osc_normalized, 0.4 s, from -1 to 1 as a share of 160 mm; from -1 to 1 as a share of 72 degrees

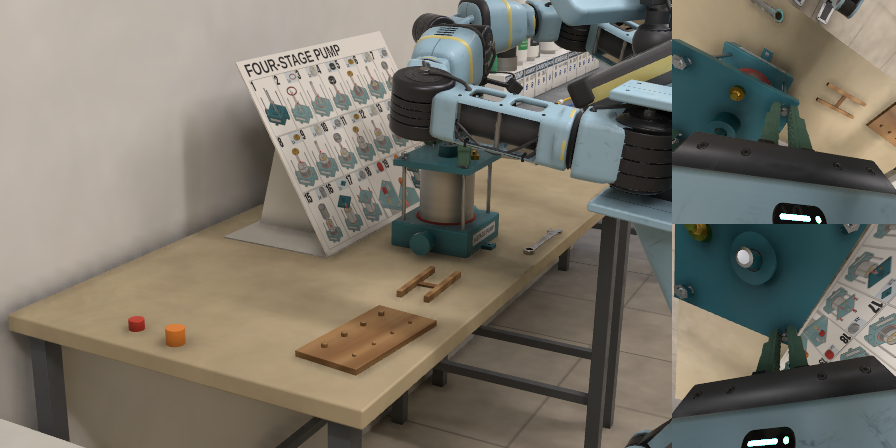R 572 -153 188, -1 0 -100, 77 64 -1, 12. L 451 -30 188, 0 1 -100, -26 97 0, 12. Base. Camera -266 1669 638, 48 -82 -30, -86 -50 0

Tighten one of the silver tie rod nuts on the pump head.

[-0.002, 0.001, -0.001, -0.009, -0.009, -0.680, 0.99, -0.007, -0.006, 0.005, -0.004, -0.002, -0.680, 1.00, 0.000, 0.000, 0.000]
